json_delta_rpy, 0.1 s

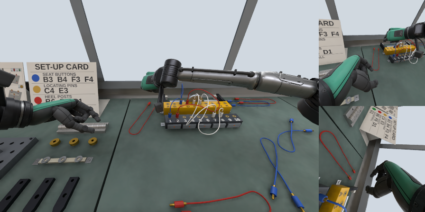R 672 -5 176, 69 -28 -67, 38 93 0, 17, tips 15 24 124, 15 69 125, 6 43 74, -10 40 66, -22 39 59. L 453 186 181, 0 -67 -75, -100 0 0, 17, tips 15 -25 124, 15 -70 125, 6 -43 74, -10 -40 66, -21 -39 59. Base. Camera 191 -3 431, 82 -4 -58, -4 -100 1

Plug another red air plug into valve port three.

{"right": {"position": {"x": 6.2, "y": -0.5, "z": -5.5}}, "left": {"position": {"x": 3.3, "y": -0.3, "z": -5.6}}, "base": {"forward": 0.1, "left": -0.3, "turn_left": 0.0}}
